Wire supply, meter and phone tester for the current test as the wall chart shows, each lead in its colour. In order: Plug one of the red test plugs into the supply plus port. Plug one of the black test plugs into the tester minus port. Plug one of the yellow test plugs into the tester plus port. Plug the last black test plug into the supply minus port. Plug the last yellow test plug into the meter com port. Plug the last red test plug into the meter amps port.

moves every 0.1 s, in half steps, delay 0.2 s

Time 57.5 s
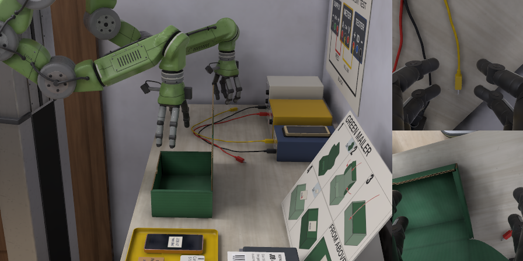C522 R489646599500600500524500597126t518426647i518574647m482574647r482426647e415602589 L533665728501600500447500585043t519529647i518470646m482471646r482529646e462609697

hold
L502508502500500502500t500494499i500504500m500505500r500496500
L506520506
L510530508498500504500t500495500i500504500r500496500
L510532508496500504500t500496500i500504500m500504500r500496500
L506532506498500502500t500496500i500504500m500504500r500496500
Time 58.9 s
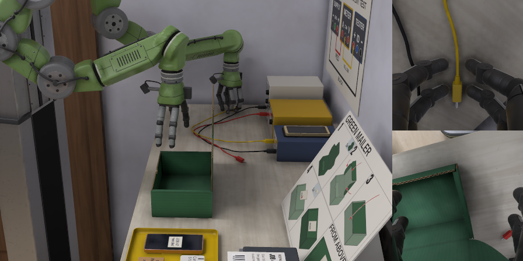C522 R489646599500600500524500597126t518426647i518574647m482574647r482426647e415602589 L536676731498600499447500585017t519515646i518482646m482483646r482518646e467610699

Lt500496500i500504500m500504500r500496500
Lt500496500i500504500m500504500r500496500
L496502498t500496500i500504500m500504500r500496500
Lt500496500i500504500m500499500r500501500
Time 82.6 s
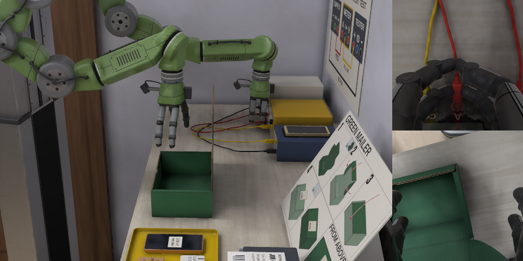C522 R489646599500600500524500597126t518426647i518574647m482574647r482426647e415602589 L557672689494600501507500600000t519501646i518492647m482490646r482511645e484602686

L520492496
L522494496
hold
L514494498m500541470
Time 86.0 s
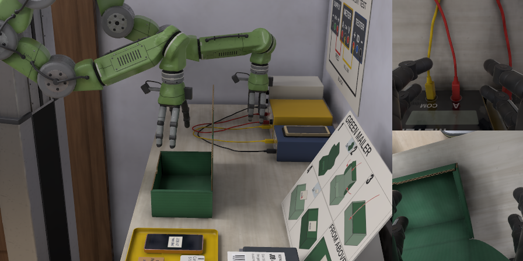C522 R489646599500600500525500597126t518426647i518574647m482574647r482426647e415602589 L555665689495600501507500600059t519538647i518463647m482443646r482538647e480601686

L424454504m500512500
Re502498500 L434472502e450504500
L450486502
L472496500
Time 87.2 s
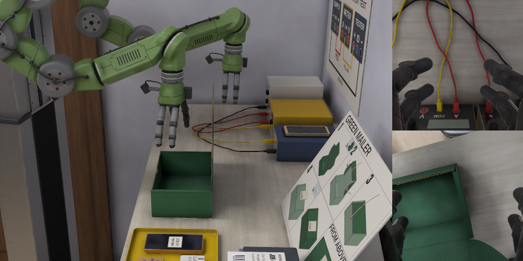C522 R489646599500600500524500597126t518426647i518574647m482574647r482426647e415601589 L534650691495600501507500600059t519538647i518463647m482462647r482538647e461602686

hold
hold
hold
hold
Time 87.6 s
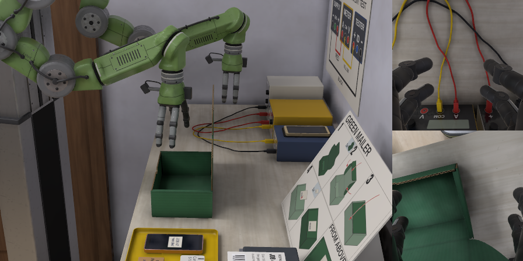C522 R489646599500600500524500597126t518426647i518574647m482574647r482426647e415601589 L534650691495600501507500600059t519538647i518463647m482462647r482538647e461602686

hold
hold
hold
hold
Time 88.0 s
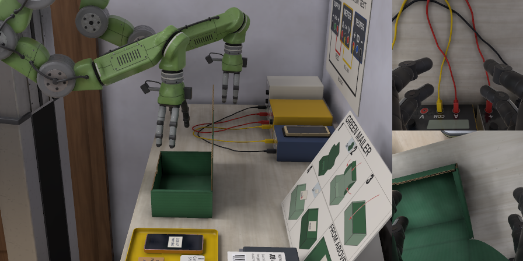C522 R489646599500600500524500597126t518426647i518574647m482574647r482426647e415601589 L534650691495600501507500600059t519538647i518463647m482462647r482538647e461602686

done
